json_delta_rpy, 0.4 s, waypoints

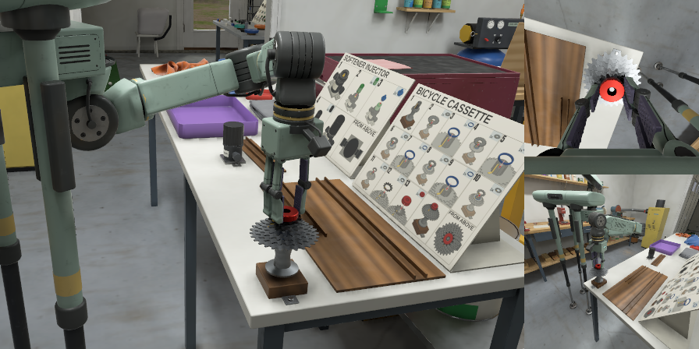R 368 -402 953, 0 0 -100, -97 25 0, 39. Base. Camera -237 -908 1322, 68 63 -37, 70 -72 5

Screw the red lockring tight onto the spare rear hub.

{"arm": {"grip": 0.41}, "base": {"forward": -0.1, "left": -0.1, "turn_left": 0.0}}
